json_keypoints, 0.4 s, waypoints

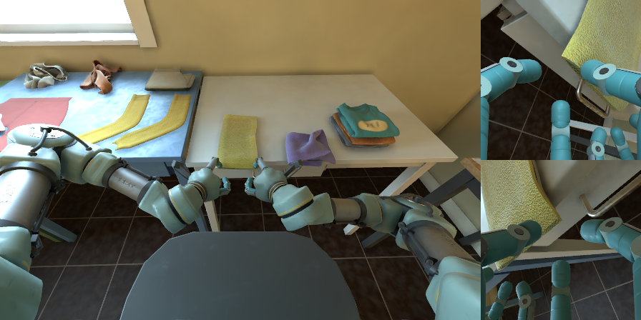R 469 -55 805, 78 25 -57, -54 -17 -82, 39, tips 0 -27 146, 24 14 147, -24 14 147. L 471 71 803, 79 -24 -57, 55 -16 82, 39, tips 0 28 146, 24 -14 147, -24 -14 146. Base. Head 0 49. Camera 103 0 1294, 66 0 -75, 0 -100 0
{"right": {"points": [375.3, -84.8, 873.1, 485.0, -49.5, 828.8, 453.2, -59.7, 780.6], "thumb": [0.0, -27.0, 146.5], "index": [23.9, 13.9, 146.7], "middle": [-23.6, 13.8, 146.7]}, "left": {"points": [377.0, 99.3, 870.8, 487.6, 66.3, 826.8, 455.4, 75.6, 778.3], "thumb": [0.0, 27.9, 146.3], "index": [23.7, -13.6, 146.6], "middle": [-23.6, -13.7, 146.4]}, "base": [0.0, 0.0, 0.000], "head": [-0.001, 0.850]}

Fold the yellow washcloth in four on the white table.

{"right": {"points": [417.2, -73.2, 867.3, 526.8, -38.0, 822.8, 495.3, -48.0, 775.1], "thumb": [0.0, -27.2, 146.5], "index": [23.8, 13.9, 146.8], "middle": [-23.5, 13.8, 146.8]}, "left": {"points": [415.8, 90.2, 869.5, 526.5, 57.2, 825.5, 494.2, 66.5, 776.9], "thumb": [0.0, 28.0, 146.3], "index": [23.9, -13.5, 146.5], "middle": [-23.7, -13.7, 146.3]}, "base": [-0.2, 0.0, 0.000], "head": [-0.001, 0.848]}
